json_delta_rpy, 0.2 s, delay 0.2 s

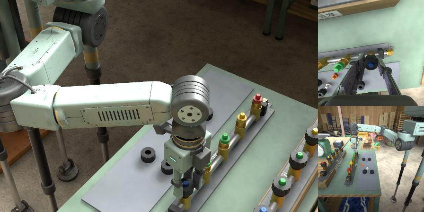R 671 -184 94, 0 0 -100, -16 -99 0, 33. Camera 985 -719 916, -42 59 -69, 82 58 0

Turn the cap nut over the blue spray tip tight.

{"arm": {"position": {"x": 0.0, "y": -0.1, "z": 0.0}, "rotation": {"roll": 0.0, "pitch": 0.0, "yaw": -24.3}, "grip": 0.21}}
